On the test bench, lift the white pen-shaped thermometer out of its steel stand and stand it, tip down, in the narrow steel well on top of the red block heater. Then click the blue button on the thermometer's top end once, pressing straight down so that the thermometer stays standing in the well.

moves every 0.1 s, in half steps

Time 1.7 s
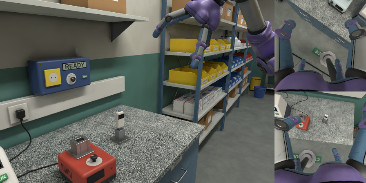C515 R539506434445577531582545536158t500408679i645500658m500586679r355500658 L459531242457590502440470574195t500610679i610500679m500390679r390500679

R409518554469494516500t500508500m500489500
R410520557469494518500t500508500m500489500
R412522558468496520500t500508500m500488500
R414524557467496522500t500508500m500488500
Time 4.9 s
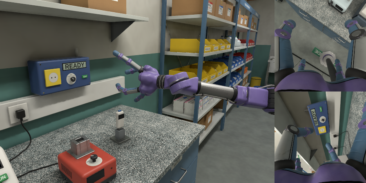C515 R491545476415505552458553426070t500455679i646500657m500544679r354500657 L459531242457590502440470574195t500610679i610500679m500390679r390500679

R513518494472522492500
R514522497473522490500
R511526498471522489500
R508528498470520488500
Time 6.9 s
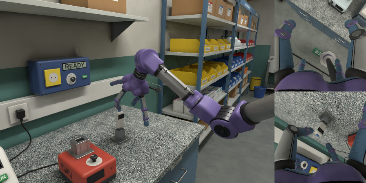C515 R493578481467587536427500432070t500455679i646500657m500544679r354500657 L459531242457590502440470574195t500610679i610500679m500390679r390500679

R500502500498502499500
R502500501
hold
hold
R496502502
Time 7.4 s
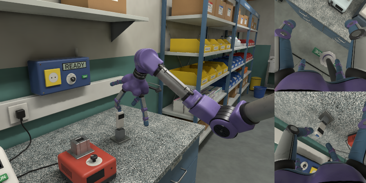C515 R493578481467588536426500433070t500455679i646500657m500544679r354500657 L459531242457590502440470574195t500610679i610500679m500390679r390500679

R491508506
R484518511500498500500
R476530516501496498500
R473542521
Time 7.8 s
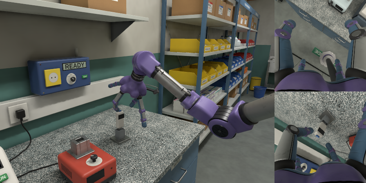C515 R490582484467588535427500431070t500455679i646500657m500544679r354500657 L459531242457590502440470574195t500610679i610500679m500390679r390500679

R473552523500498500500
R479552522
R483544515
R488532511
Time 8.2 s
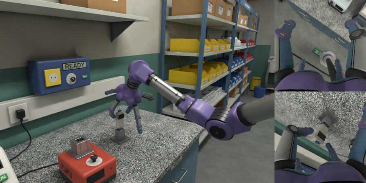C515 R485593488467588534428500431070t500455679i646500657m500544679r354500657 L459531242457590502440470574195t500610679i610500679m500390679r390500679

R492522509
R494514506
hold
hold
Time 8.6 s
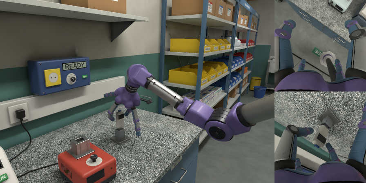C515 R484596489467588535428500431070t500455679i646500657m500544679r354500657 L459531242457590502440470574195t500610679i610500679m500390679r390500679

Rt500502500m500499500
Rt500512500m500488500
Rt500512500
Rt500513500m500487500
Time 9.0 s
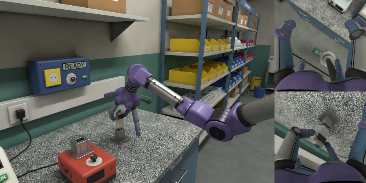C515 R484596489467588535428500431049t500466679i646500657m500535679r354500657 L459531242457590502440470574195t500610679i610500679m500390679r390500679

Rt500503499m500498499
Rt500507497i497500503m500489496r503500503
Rt500505500i500500501m500495500r500500501
Rt500503501m500497501
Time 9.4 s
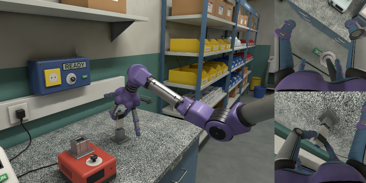C515 R484596489467588535428500431039t500471679i646500658m500529679r354500658 L459531242457590502440470574195t500610679i610500679m500390679r390500679

Rt500503498i499500500m500495497r501500500
Rt500511493i496500503m500482490r504500503
R500502500t500518489i493500506m500473483r507500506
R500494500i493500505m500474485r507500505
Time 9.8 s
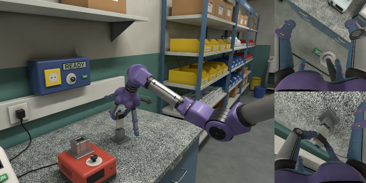C515 R484596489467588535428500431036t500472677i637500665m500527677r363500665 L459531242457590502440470574195t500610679i610500679m500390679r390500679

R500482500t500519490i494500504m500472485r506500504
R500466500i494500504m500473485r506500504
R500452500i492500505r508500505
R500436500i492500505r508500505
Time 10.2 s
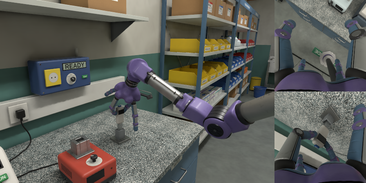C515 R484588489467588535428500431036t500472677i629500671m500527677r371500671 L459531242457590502440470574195t500610679i610500679m500390679r390500679

R500422500i492500505r508500505
R499410494i494500503r506500503
R492404486
R483408470t500520489i497500501r503500501
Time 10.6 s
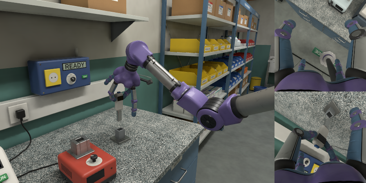C515 R483568487467588535428500431036t500472677i621500675m500527677r379500675 L459531242457590502440470574195t500610679i610500679m500390679r390500679

R475416453500498500500i496500502r504500502
R467434436i495500502r505500502
R461452423
R456474416
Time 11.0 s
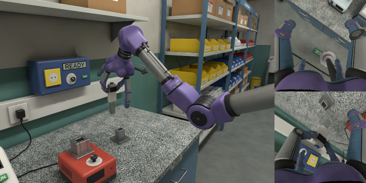C515 R475556473466588535428500430036t500472677i616500677m500527677r384500677 L459531242457590501440470574195t500610679i610500679m500390679r390500679

R454488412
R453496409499498497500
R453498409
R453500409
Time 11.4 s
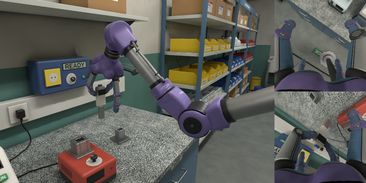C515 R465555453467588534429501430036t500472677i616500677m500527677r384500677 L459531242457590501440470574195t500610679i610500679m500390679r390500679

R453500409
R455500410
R455500410
R458502417500498500500
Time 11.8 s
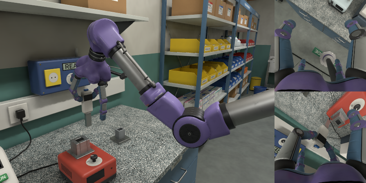C515 R455555434467588534429501430036t500472677i616500677m500527677r384500677 L459531242457590501440470574195t500610679i610500679m500390679r390500679

R463504427
R472508447
R482514465
R490516482
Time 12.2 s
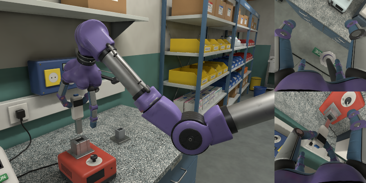C515 R449557424467588534429501429036t500472677i616500677m500527677r384500677 L459531242457590502440470574195t500610679i610500679m500390679r390500679

R497512493
R500508500
hold
R500502500
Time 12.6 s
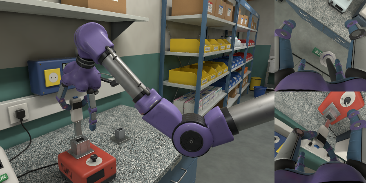C515 R449559423467588534429501429036t500472677i616500677m500527677r384500677 L459531242457590502440470574195t500610679i610500679m500390679r390500679

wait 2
R500502500
R502504501
R503508502
R505516503499498502500
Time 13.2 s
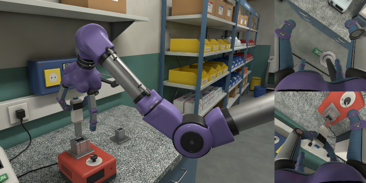C515 R449560424467588534430501429036t500472677i616500677m500527677r384500677 L459531242457590502440470574195t500610679i610500679m500390679r390500679

R505526503497496501500
R503534502
R500540500
R498542499
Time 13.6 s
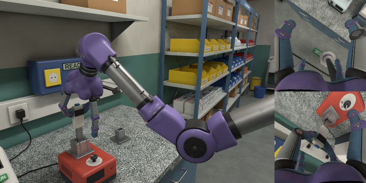C515 R450567424466588532431500428036t500472677i616500677m500527677r384500677 L459531242457590502440470574195t500610679i610500679m500390679r390500679

R500540500
R500534500
R500526500
R501518498
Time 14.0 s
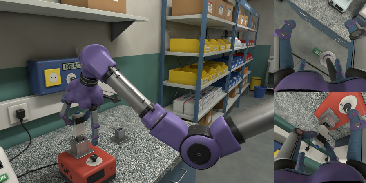C515 R450574424466588532431500428036t500472677i616500677m500527677r384500677 L459531242457590502440470574195t500610679i610500679m500390679r390500679

R501512498
hold
hold
Rt500515492m500480490
Rt500505498m500493497
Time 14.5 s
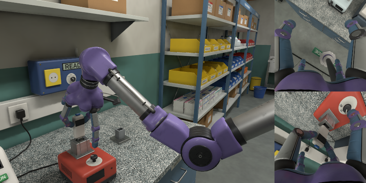C515 R450576424466588533431500428036t500472677i616500677m500527677r384500677 L459531242457590502440470574195t500610679i610500679m500390679r390500679

Rt500499500m500501500
R499504502t500497500m500503500
Rt500495500m500504500
Rt500488500i514500492m501512500r486500492
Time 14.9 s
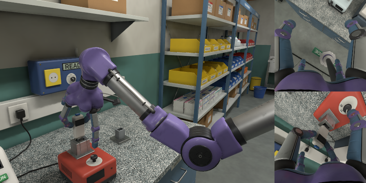C515 R450576424466588532431500428042t500469678i616500677m499531677r384500677 L459531242457590502440470574195t500610679i610500679m500390679r390500679

Rt500489501i517500491m501512501r483500491
Ri517500490m500508501r483500490
Ri515500490r485500490
Ri513500490m500501501r487500490
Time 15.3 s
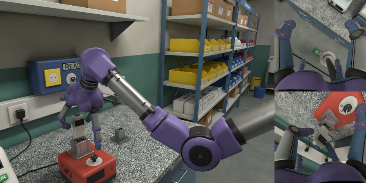C515 R450576424466588532431500428063t500458678i635500666m500541678r365500666 L459531242457590502440470574195t500610679i610500679m500390679r390500679

R500496500i511500492r489500492
R500488500
R500474500
R500454500i501500499r499500499
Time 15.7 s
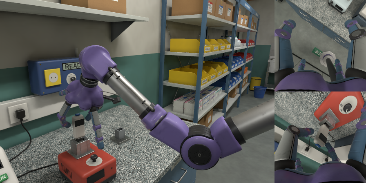C515 R450573424466588533431500428064t500458679i646500658m500542679r354500658 L459531242457590502440470574195t500610679i610500679m500390679r390500679

R500436500
R500430500
R501432498
R504448498
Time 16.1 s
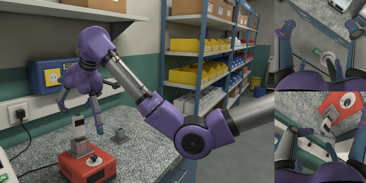C515 R450559424466588533431500428064t500458679i646500658m500542679r354500658 L459531242457590502440470574195t500610679i610500679m500390679r390500679

R504466498
R503484499
hold
hold
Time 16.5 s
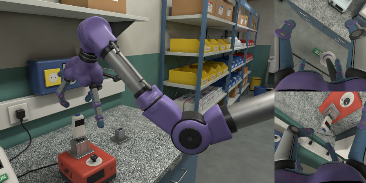C515 R451555424466588532431500428064t500458679i646500657m500542679r354500657 L459531242457590502440470574195t500610679i610500679m500390679r390500679

hold
Rt500501500i499500501r501500501
Rt500509502i489501509m500497502r511501509
Rt500534499i446503530m499496507r554502530
Rt500557489i409504533m499492510r591503533
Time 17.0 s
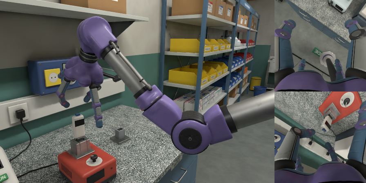C515 R451555424466588532431500428052t500469681i633501668m500541682r367501668 L459531242457590502440470574195t500610679i610500679m500390679r390500679

Rt500558481i401504521m499497509r599503522
Ri430503506m500492503r570502506
Rt500516489
Rt500503498m500494499
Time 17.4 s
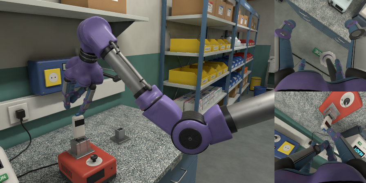C515 R451555424466588532431500428000t500526663i538505691m499535690r463504691 L459531242457590502440470574195t500610679i610500679m500390679r390500679

Rt500495503i492499495m500493495r508499495
Rt500488509i492497480m500492479r508498480
Rt500483511i497495457m501493458r503497457
Rt500478514i506496449m501505449r496497449
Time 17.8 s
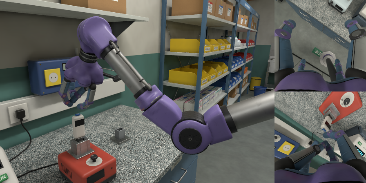C515 R451555424466588532431500428000t500523665i522502670m499531675r478502670 L459531242457590502440470574195t500610679i610500679m500390679r390500679

Rt500481512i512498463m501501461r489498466
Rt500485509i510499483m501495471
Rt500493503i505500495m500505496r494500497
Rm500504496r497500496
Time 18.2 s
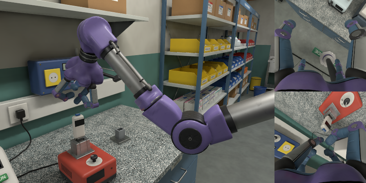C515 R451555424466588532431500428008t500505676i533500633m500532635r468500636 L459531242457590502440470574195t500610679i610500679m500390679r390500679

Rt500495503i501500499m500502497
R500504500
R498512499m500500499
R497520501
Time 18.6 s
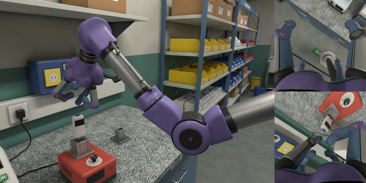C515 R450556424466588532431500428015t500500679i534500632m500534632r466500632 L459531242457590502440470574195t500610679i610500679m500390679r390500679

R497526501
R500528500
R500526500
R498520499
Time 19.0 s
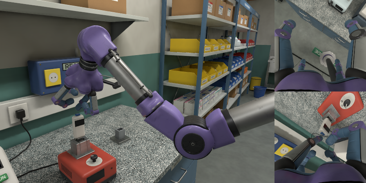C515 R450561424466588532431500428015t500500679i534500632m500534632r466500632 L459531242457590502440470574195t500610679i610500679m500390679r390500679

R498518499
R500514500
R500510500
R500506500
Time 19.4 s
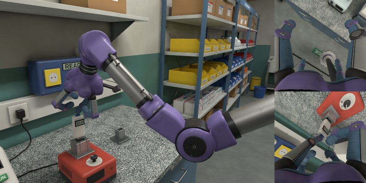C515 R450564424466588533431500428015t500500678i534500632m500534632r466500632 L459531242457590502440470574195t500610679i610500679m500390679r390500679

hold
hold
R500492500
R500478500
R504458498502500501500t500499501
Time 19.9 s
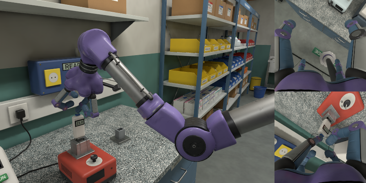C515 R450562424466588532431500428015t500500678i534500632m500534632r466500632 L459531242457590502440470574195t500610679i610500679m500390679r390500679

R511442490505500503500
R527434472506500506500
R545436460506500509500t500501500
R548448457507500507500
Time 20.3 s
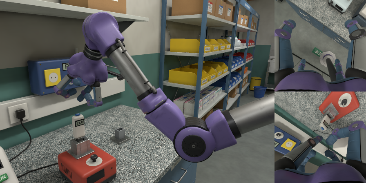C515 R455549418462585536431500428015t500499679i534500632m500534632r466500632 L459531242457590502440470574195t500610679i610500679m500390679r390500679

R542462463506502506500
R532474473503502502500
R521484482
R510494492
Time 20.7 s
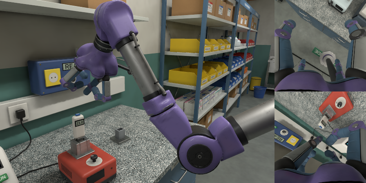C515 R463542412459583539431500428014t500500679i534500632m500534632r466500632 L459531242457590502440470574195t500610679i610500679m500390679r390500679

R502498497500500500500
R500500500
hold
Rt500499500
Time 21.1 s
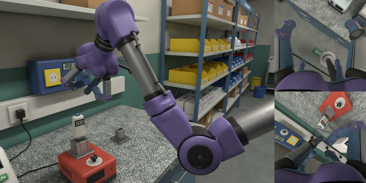C515 R463542412459583539431500428014t500500679i534500632m500534632r466500632 L459531242457590502440470574195t500610679i610500679m500390679r390500679

Rt500484506i504500513m500504513r495500513
Rt500448512i524500537m500524537r476500537
Rt500420508i555500546m500555546r444500546
Rt500412495i569500532m500569532r431500532
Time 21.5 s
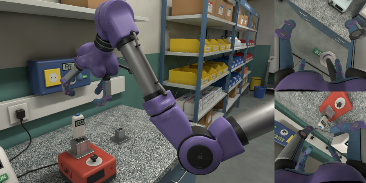C515 R463542412459583539431500428113t500437691i570500676m500570676r430500676 L459531242457590502440470574195t500610679i610500679m500390679r390500679

Rt500442490m500552511
hold
Rt500488495i508500498m500508498r492500498
Ri503500499
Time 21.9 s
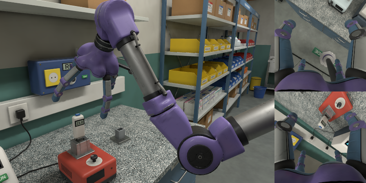C515 R463542412459583539431500428195t500393680i608500679m500608679r392500679 L459531242457590502440470574195t500610679i610500679m500390679r390500679

Rt500494497
Rt500497499
Rt500500499
Rt500501500
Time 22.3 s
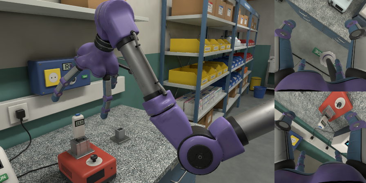C515 R463542412459583539431500428195t500390678i609500679m500609679r391500679 L459531242457590502440470574195t500610679i610500679m500390679r390500679

hold
hold
hold
hold
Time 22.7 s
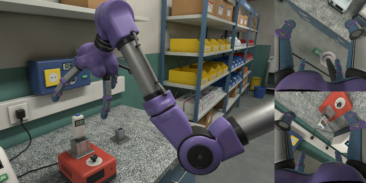C515 R463542412459583539431500428195t500390678i609500679m500609679r391500679 L459531242457590502440470574195t500610679i610500679m500390679r390500679

hold
hold
hold
hold
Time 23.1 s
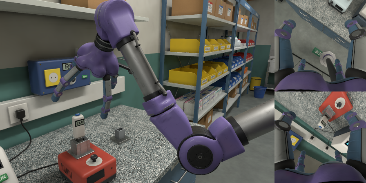C515 R463542412459583539431500428195t500390678i609500679m500609679r391500679 L459531242457590502440470574195t500610679i610500679m500390679r390500679

done
